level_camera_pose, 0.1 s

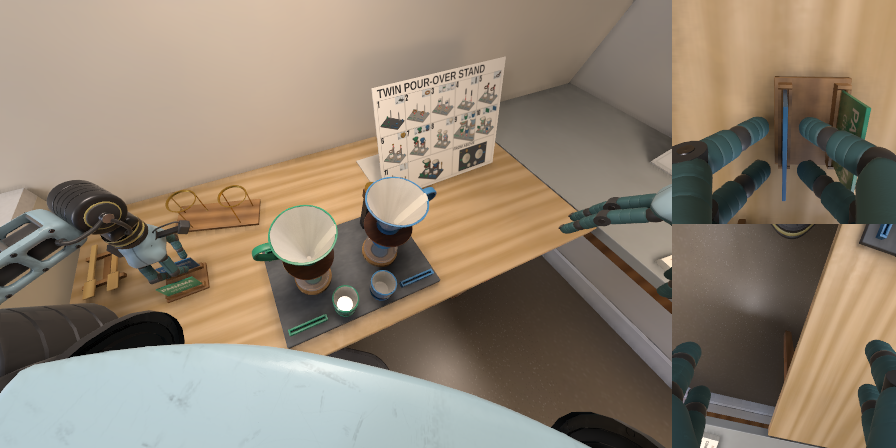R 433 320 159, 0 100 0, -63 0 77, 112, tips 19 -66 131, 19 66 132, -19 66 132, -19 -66 131. L -373 504 212, 0 100 0, 39 0 -92, 21, tips 18 18 132, 19 -18 131, -19 -18 131, -19 18 131. Base. Head 12 57. Camera 1341, 0 84 54, 100 0 0
R608580290500600500437500577112t500500500i500500500m500500500r500500500 L407626303500600500539500408021t500500500i500500500m500500500r500500500 B500500500 E500500

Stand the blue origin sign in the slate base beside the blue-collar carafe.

R608580290500600500437500577111i500499500m500499500 L407626303500600500539500408011t500494500i500505500m500506500r500494500
